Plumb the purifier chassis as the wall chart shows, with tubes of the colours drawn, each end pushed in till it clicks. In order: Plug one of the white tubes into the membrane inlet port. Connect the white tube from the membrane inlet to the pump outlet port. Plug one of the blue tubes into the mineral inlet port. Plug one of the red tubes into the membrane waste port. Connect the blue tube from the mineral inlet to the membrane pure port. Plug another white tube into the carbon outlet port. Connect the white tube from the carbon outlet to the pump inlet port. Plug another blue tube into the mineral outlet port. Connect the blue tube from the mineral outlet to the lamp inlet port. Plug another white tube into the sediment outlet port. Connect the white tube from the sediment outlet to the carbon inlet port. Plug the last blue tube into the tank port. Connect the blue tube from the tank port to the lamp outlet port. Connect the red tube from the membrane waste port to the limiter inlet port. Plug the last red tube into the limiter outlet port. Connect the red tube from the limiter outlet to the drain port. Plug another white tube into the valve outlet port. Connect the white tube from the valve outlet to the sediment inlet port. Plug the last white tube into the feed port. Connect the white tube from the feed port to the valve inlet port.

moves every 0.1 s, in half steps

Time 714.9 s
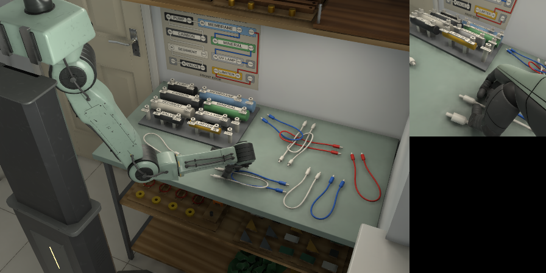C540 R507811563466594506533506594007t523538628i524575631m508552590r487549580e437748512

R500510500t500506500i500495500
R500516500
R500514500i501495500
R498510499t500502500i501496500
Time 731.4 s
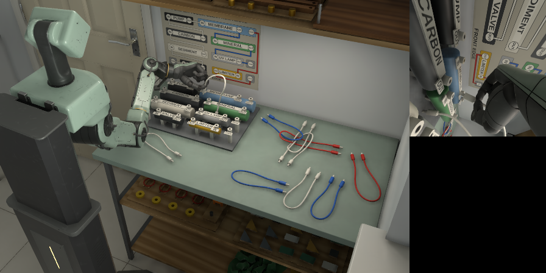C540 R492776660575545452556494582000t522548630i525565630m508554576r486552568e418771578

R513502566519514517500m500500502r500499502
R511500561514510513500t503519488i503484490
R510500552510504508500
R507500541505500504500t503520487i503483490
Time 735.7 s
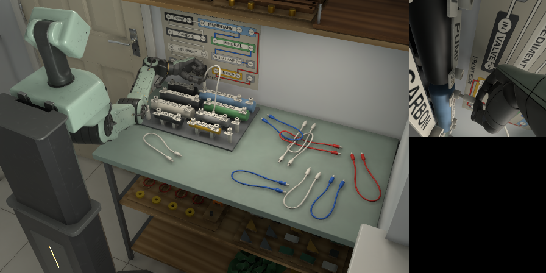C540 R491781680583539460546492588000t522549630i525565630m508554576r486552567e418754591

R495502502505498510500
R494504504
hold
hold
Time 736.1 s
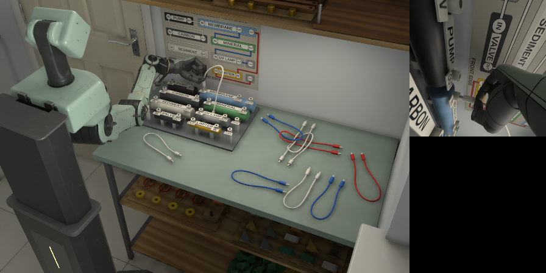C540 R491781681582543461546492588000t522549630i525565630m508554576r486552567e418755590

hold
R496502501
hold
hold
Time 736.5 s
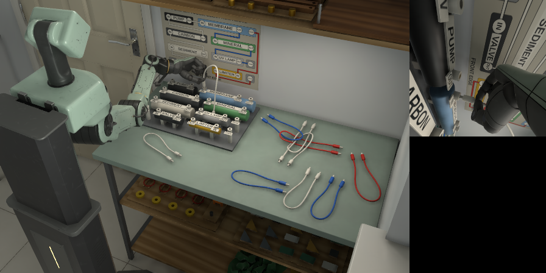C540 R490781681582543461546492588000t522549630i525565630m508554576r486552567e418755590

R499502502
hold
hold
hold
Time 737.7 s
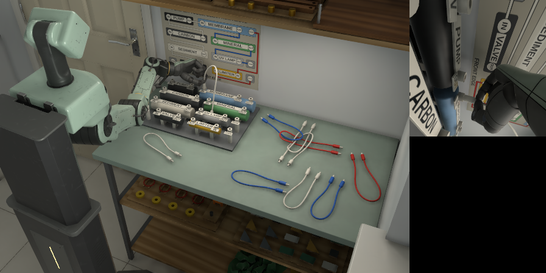C540 R491783681582543462546491588000t521549629i525565630m508554576r486552567e418755590

R490530503
R490530505
Rt505524483
R493528502
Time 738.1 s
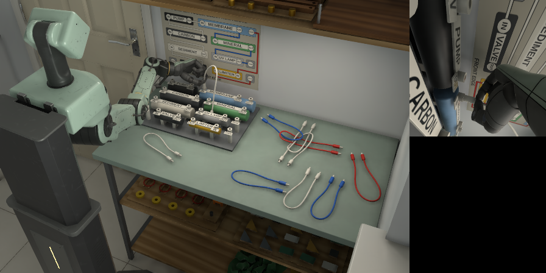C540 R491783681581544462546491588000t521549630i525565630m508554576r486552567e418754591

R493520502
R493512502
R493506502
R492502504
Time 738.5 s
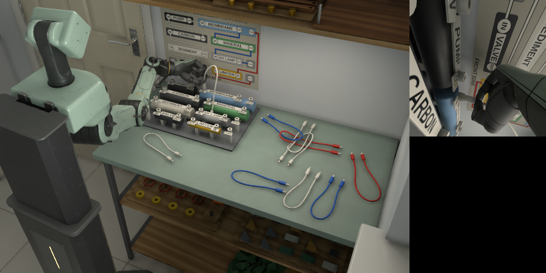C540 R491783681581544461546492588000t522549630i525565630m508554576r486552567e418755590

R492500504
R495502502
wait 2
Rt504521485i504482488m500500501r500499501
Rt502506493i501495495m500499506r500498505
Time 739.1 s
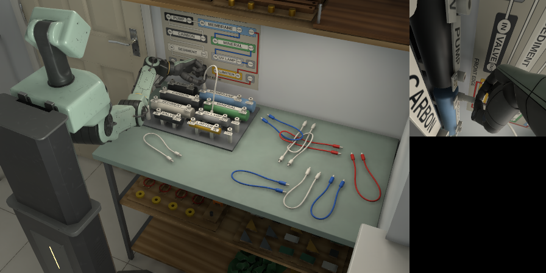C540 R491783681581543461546492588000t522549630i525565630m508554576r487552567e418755590

Rt501488499i499512499m500499510r500500508
Rt501481500i498518501m500499507r500498510
R495500502t501481501i498517501r500498508
Rt500489501i499508501m500500505r500498504
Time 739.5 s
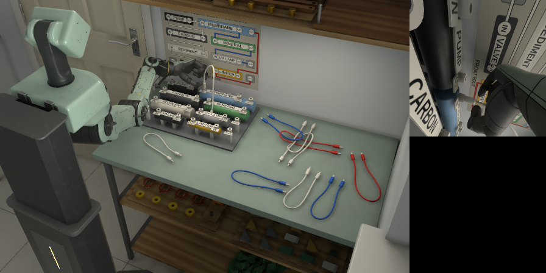C540 R490783681581544462546492589016t523532629i523582630m508552585r487549579e418755590

Rt500497500
Rt500501499i500499500
hold
hold
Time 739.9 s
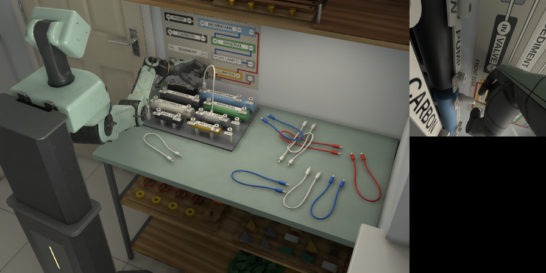C540 R490783681581544461546492588020t523529628i523583630m508552589r487548580e418755590

R498498499
R496496501
R490494503499500502500
R486490504499498504500
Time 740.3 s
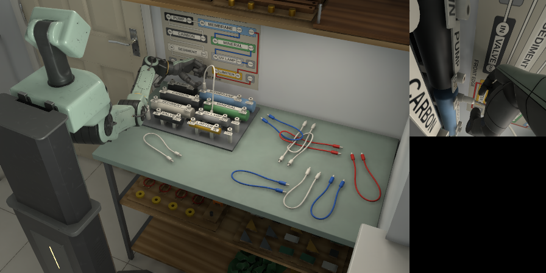C540 R489783681581544461546493589020t523529628i523583630m508552589r487548580e418755590

R485486499499494504500
R483484494500492506500
R482480490499490510500
R480476485496486511500
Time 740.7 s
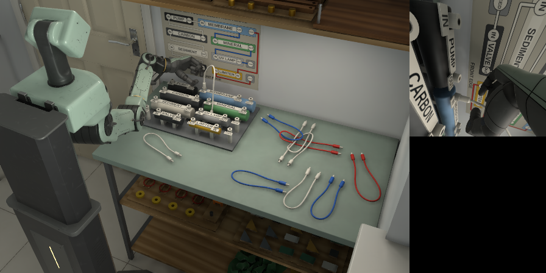C540 R485779681581548466541496591020t523529628i523583630m508552589r487548580e417760587

R481474476496482511500
R483470469497480514500
R485468463497478516500
R486468459495474513500
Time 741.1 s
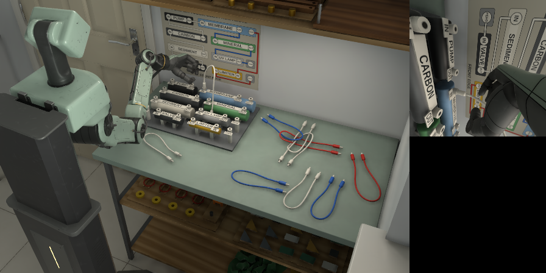C540 R481773675580556478526501597019t523529628i523583630m508552589r487548580e417769579

R490468454495470513500
R492468451496468511500
R493468451497468509500
R498470451499466508500
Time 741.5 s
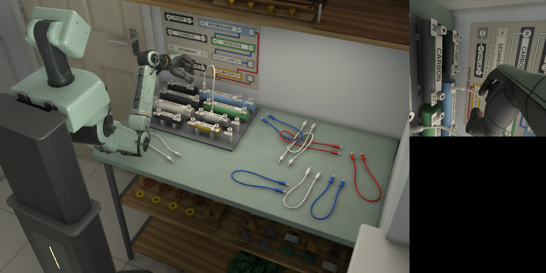C540 R478766665579561497500505600019t523529628i523583630m508552589r487548580e420777570

R500470449500466506500
R503472448501466503500
R504472451504466499500
R509476450506466496500
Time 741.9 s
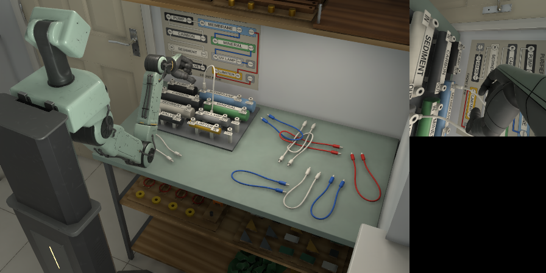C540 R478759655576562519473502596019t523529628i523583630m508552589r487548580e426782561

R511478451507468492500
R514482454506470489500
R516486459506474487500
R519496469506480489500
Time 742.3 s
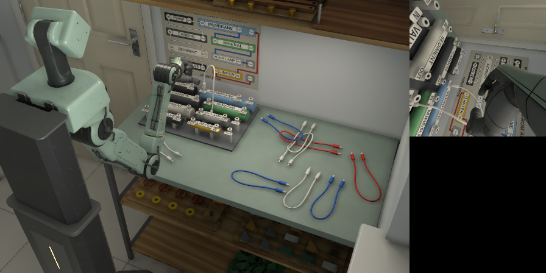C540 R480755646574554540452501588019t523529628i523583630m508552589r487548580e430787551

R520504477505488491500
R519514488504494495500
R516518495
R509514499
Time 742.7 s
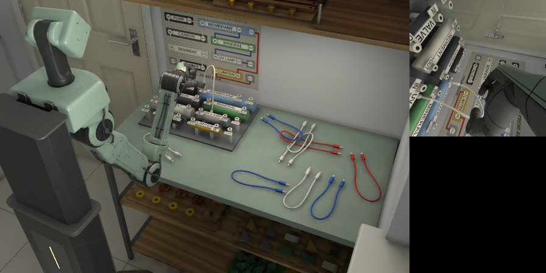C540 R484757643573550547446500584019t523529628i523583630m508552589r487548580e431790546

R504504501
hold
hold
hold
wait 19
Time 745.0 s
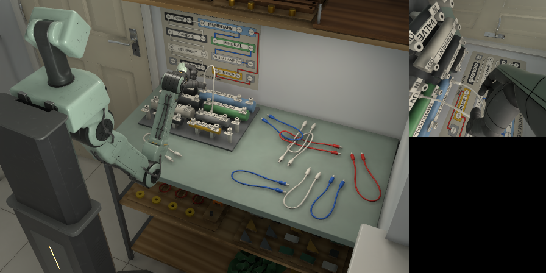C540 R484757643573550546446500584019t523529628i523583630m508552589r487548580e431790545

R497498490497496501500
R496500480496490501500
R507510473496482501500
R521522471496476501500
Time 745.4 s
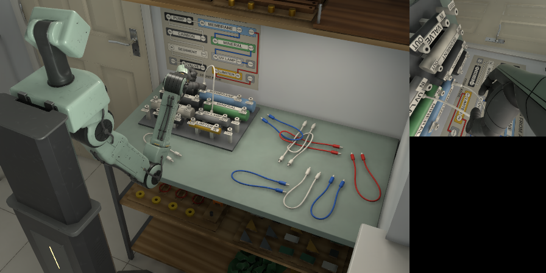C540 R484758640570551551440502580019t523529628i523583630m508552589r487548580e433790544

R533530467496472501500
R539536467499472502500
R539538471503474503500
R535534478506480502500
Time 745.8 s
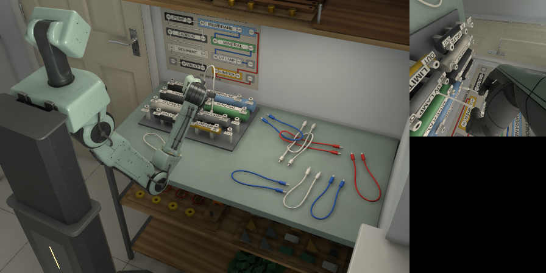C540 R491765634557552564425502566019t523529628i523583630m508552589r487548580e438791537

R528526493504488501500
R522520503502494501500
R513510506
R504504501
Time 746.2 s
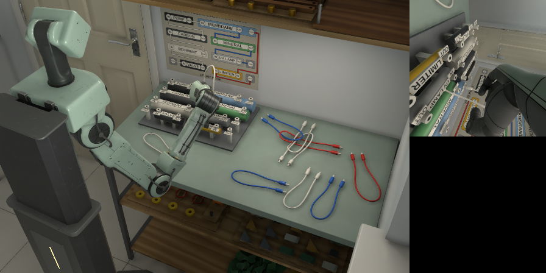C540 R496770633553550568421500561019t523529628i523583630m508552589r487548580e440791535

R500500500500500500500
hold
R498498499t500501500i500498500
R493490496504500501500t499500500i500499500
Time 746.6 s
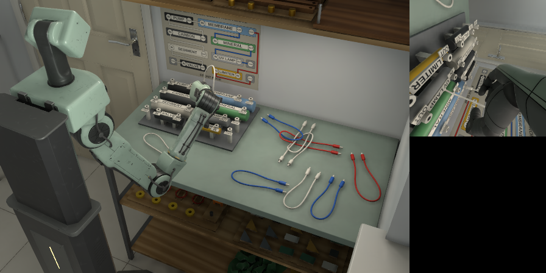C540 R496770633553550569421500561019t523530628i523583630m508552589r487548580e440791535

R489480496508502503500t500505499i501495498m500500498r500500499
R492476510512506502500t500501500i500499500m499500500r500500501
R498478531517508500500i500499500r500500501
R500492549520512496500t501506499i501494499m500500498r500500498
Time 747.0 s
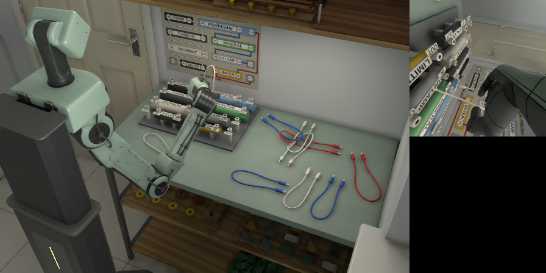C540 R495765636555545571423494564016t522531628i523580630m507552589r487548580e439791534

R498508554522516493500t500500501i500500501m500500501r500500499
R491532545519518488500t500501500i500499500m500500501
R483552532514518484500t499498501i499503501m500500502r500500501
R479564518510518482500
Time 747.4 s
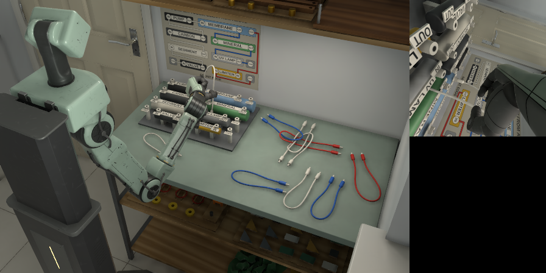C540 R494770646566531568431490572013t522533628i523579630m508552589r487548579e429795531

R480566510506516481500
R482562504504512482500
R486552504502508488500
R494540504502504494500
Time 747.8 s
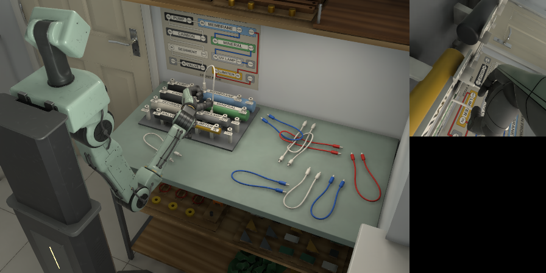C540 R490783647576521562437496578014t522533629i523580630m508552590r487548579e419799525

R500528506501502498500
R501516503
R500504500
hold
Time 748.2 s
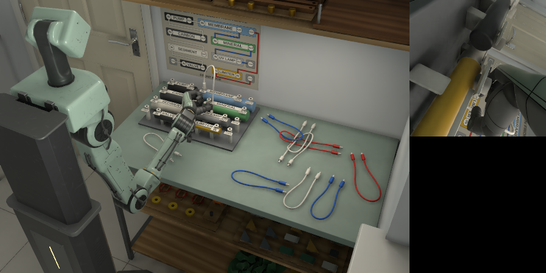C540 R490786648576520561438496578014t522533629i523580630m508552590r487548579e419799524

hold
R512502508498500499500t500504500i500497500
R521504518496500501500t501505498i501496498m500500499r500500499
R526504522496498501500t500501500i500499500m500501500r500500501
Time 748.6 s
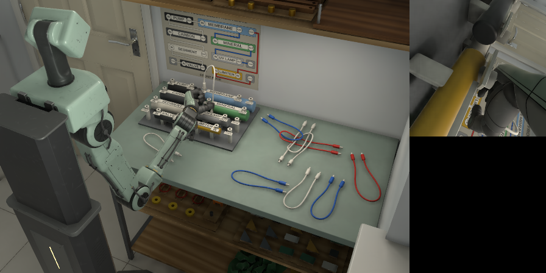C540 R493787651576521561438497578009t522537628i524577629m508552589r487548579e420798526

R526504522494498500500t500499500i500499500
R525502519494500500500t501506498i501493498m500500498r500500498
R520502515496500501500t500499500i500499500m500499500r500501500
R511500510t500501500i500499500r500501500
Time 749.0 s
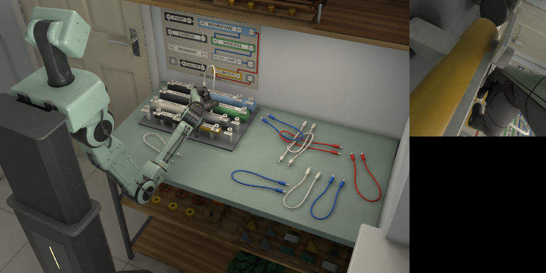C540 R498788654576523561438500578007t523538628i524574629m508552589r487549579e425796531

R503500503t499498502i499503502m500500501r500500501
hold
hold
R503500503t500502500i500498500
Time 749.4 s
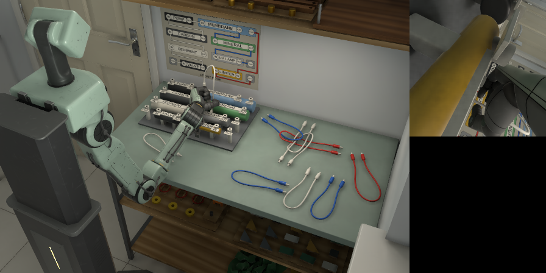C540 R499788655576523561437500578008t522537629i523576631m508552589r487549580e425796532

R506502506498500499500t501505500i501495500
Rt501505500i501495500
Rt500504500i501495500
Ri500495500
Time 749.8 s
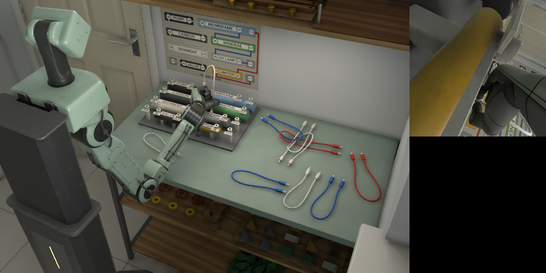C540 R499788655576524561437501578000t523542629i525570631m508552589r487549580e426795533

Rt499502500i500495500
Rt500503500i501495500
R500498500t500504500i501494500
R500494500t500505499i501494499
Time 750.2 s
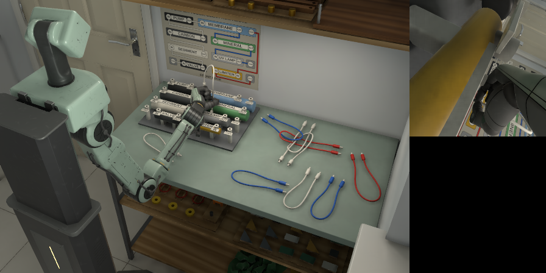C540 R499788655576524561437501578000t522544630i525565632m508552589r487549580e426795533

R500488500t500502499i500497499
R500480500t501511494i502490494m500500499r500500499
R500476500t503520488i504482487m500500496r500500496
R502484501t504526483i505476482
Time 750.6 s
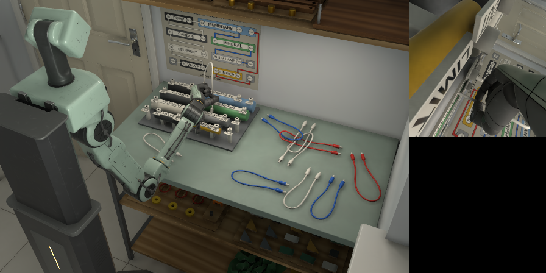C540 R499784655576524561437501578000t523546629i525564631m508552586r487549577e427795534

Rm500500496r500500496
R500500500i505478484m500500496r500500497
Rm500500496r500500497
Rm500500496r500501497
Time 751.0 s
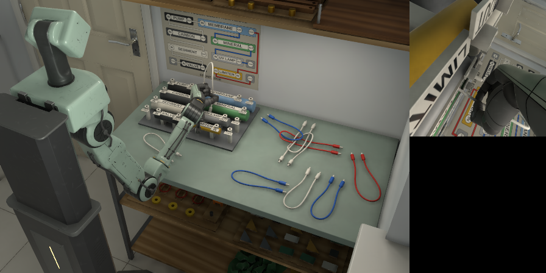C540 R499784655576524561437501578000t523547628i525563630m508552582r487549573e427795534

Rm500500496r500501497
Rm500500496r500501497
Rm500501497r500501497
Rm500501498
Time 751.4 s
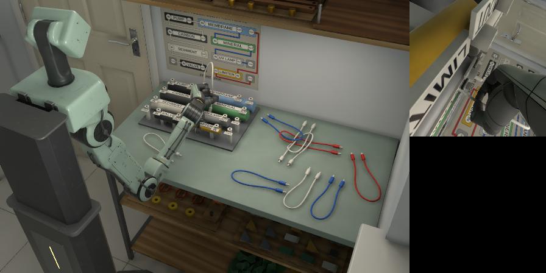C540 R499784655576524561437501578000t523547628i525563630m508553577r487550569e427795534

Rm500501499r500501498
Rm500501499r500501499
R501496496
R503488491
R505478485
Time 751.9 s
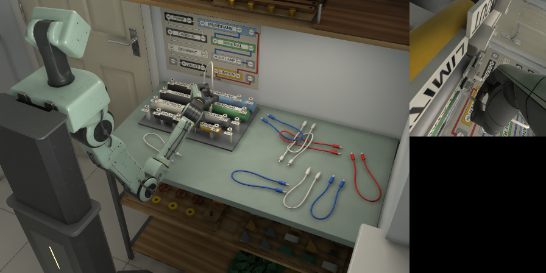C540 R500783654576524561437501578000t523547628i525563630m508554576r487551567e427795534

R506468483
R505462487
R501456492
R498454495
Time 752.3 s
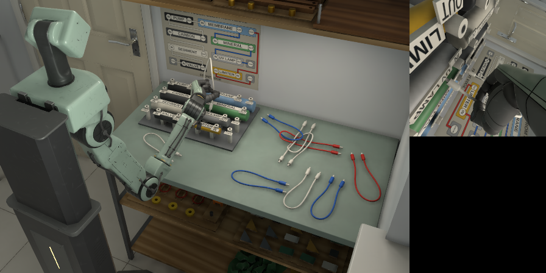C540 R500774651576524561437501578000t523547628i525563630m508554576r487551567e429794534

R496462499
R496474501
R497488501
hold
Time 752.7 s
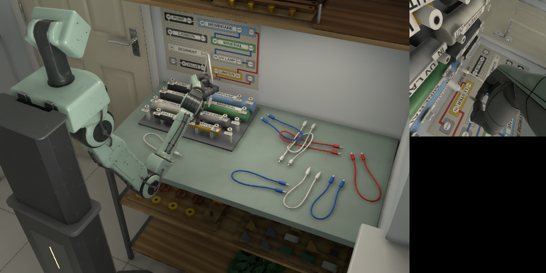C540 R500769651576524561437501578000t523547628i525563630m508554576r487551567e430793536

hold
R500498500
hold
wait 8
R501500511499502502500
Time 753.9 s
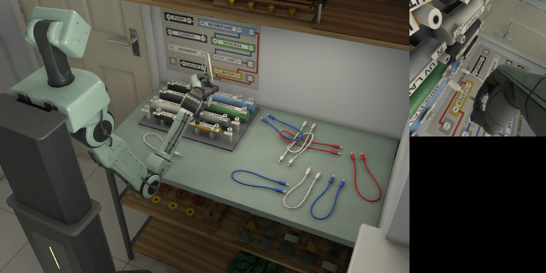C540 R500768651576524561437501578000t523547628i525563630m508554576r487551567e430793536

R501500522
R500500532499504502500
R501502534499508502500
R501504534499510504500
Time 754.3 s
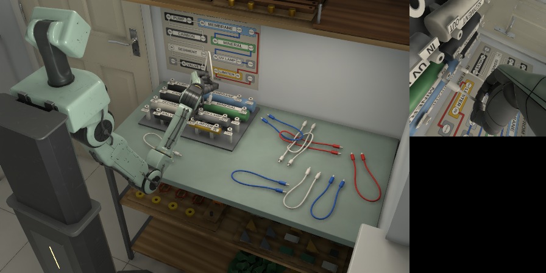C540 R500769658578525558440500580000t523547628i525563630m508554576r487551567e431792541

R501506528499510504500
R500506523499508504500t504523485
R500506517499506502500
R499506508500504500500
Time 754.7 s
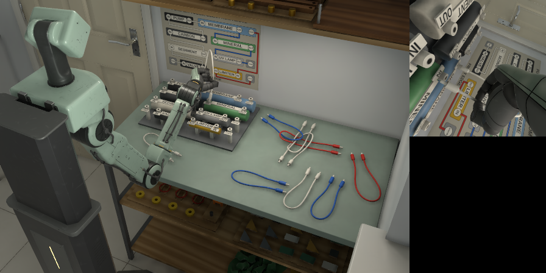C540 R501770663581528552446500584000t523547628i525563630m508554576r487551567e431790545

R499502502500502500500
hold
hold
hold
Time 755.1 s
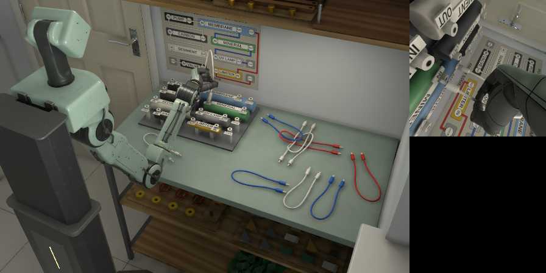C540 R501771663581528551446500584000t523547628i525563630m508554576r487551567e431790545

hold
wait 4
R492502497
R486506497
R490508499
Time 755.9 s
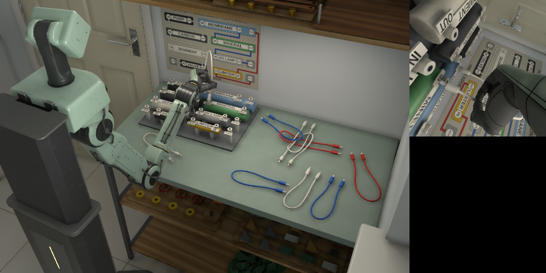C540 R499772663581528551446500584000t523547628i525563630m508554576r487551567e430791544

R498508499
R500508500
R500508500
hold
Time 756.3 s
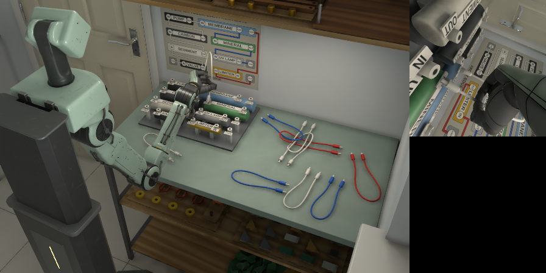C540 R499773663581528551447500584000t523547628i525563630m508554576r487551567e429791543

hold
R500500500
hold
Ri505479485
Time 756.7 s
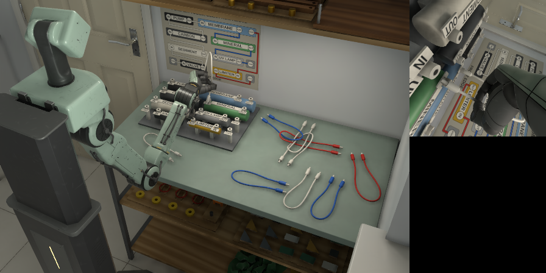C540 R499773663581528551446500584000t523547628i525563630m508554576r487551567e429791543

Rt502516490i503486490m500500502r500499503
Rt500502497i500500497m500498507r500497507
Rt500492500i499511500m500497510r500498507
Rt499490501i498512501m500499510r500499507
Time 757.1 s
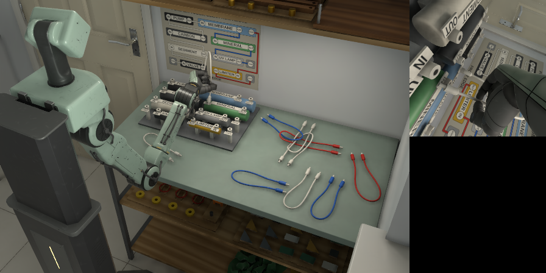C540 R499773663581528551446500584000t522543628i524570630m508551584r487549575e429791543

Rt500490501i499511501r500500506
Rt500496501i499504501m500500503
Rt501500500i500499500m500500502
Rt500501500i500498500
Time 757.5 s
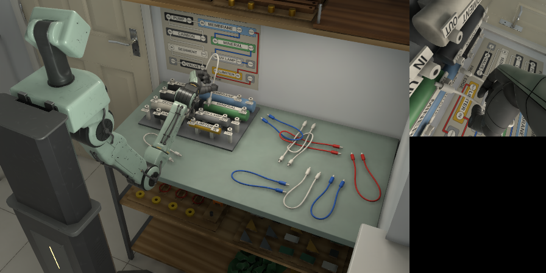C540 R499773663581528551446500584008t522537629i523576631m508552589r487549580e429791543

Rt500501500
R500502500
R501512498
R501524498
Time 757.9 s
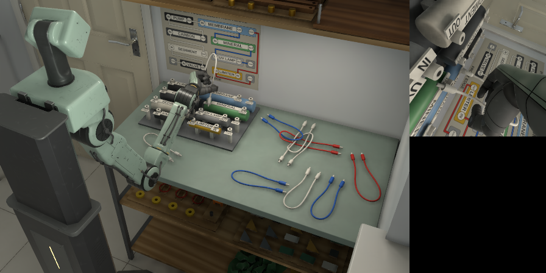C540 R499775662581528551447500584007t522537629i524575631m508552590r487549580e429791543

R501530498
R501530498
R501518498
hold
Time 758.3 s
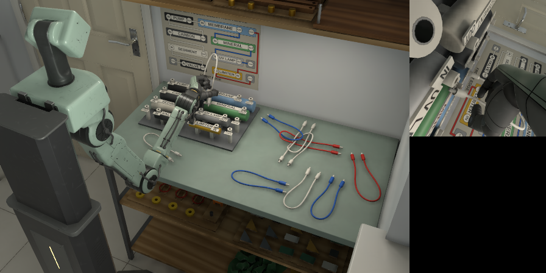C540 R499780662581528551446500584007t522537629i524575631m508552590r487549580e428792541

hold
R500502500490494503500
R500504500481490506500
R501506498478488509500
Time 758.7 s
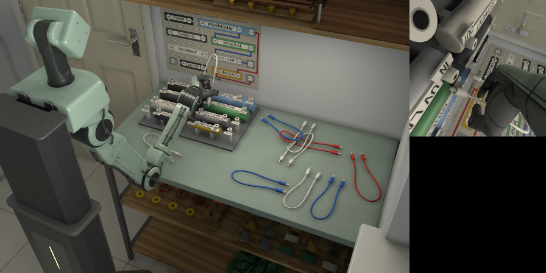C540 R499781662578535553442506581007t522537629i524575631m508552590r487549580e430791543

R501508498478488509500
R500506500478488509500
R500504500478488509500
R501506498478488509500
